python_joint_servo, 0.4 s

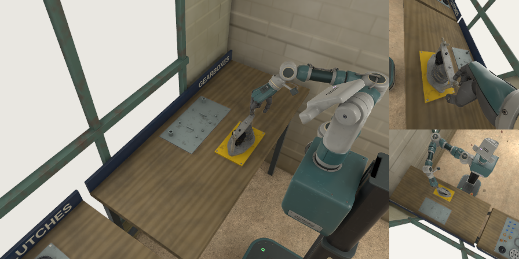R joints 76 101 -76 118 114 -59 -38, 386 -340 145, 0 0 -100, 64 77 0, 27, tips 15 18 124, 15 77 125, 6 44 74, -10 40 66, -21 39 59. Torso joints 649. Base. Camera 64 644 1091, 39 -56 -73, -82 -57 0
arm.servo_j([1.333, 1.756, -1.326, 2.062, 1.991, -1.025, -0.671])
arm.gripper.move(0.027)
arm.move_thumb(0.015, 0.018, 0.124)
arm.move_index(0.015, 0.077, 0.125)
arm.move_middle(0.006, 0.044, 0.074)
arm.move_ring(-0.010, 0.040, 0.066)
arm.move_little(-0.021, 0.039, 0.059)
torso.move(0.649)
base.move(0.000, 0.000, 0.000)

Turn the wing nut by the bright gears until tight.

arm.servo_j([1.329, 1.703, -1.316, 2.004, 1.983, -1.037, -0.671])
arm.gripper.move(0.029)
arm.move_index(0.015, 0.079, 0.125)
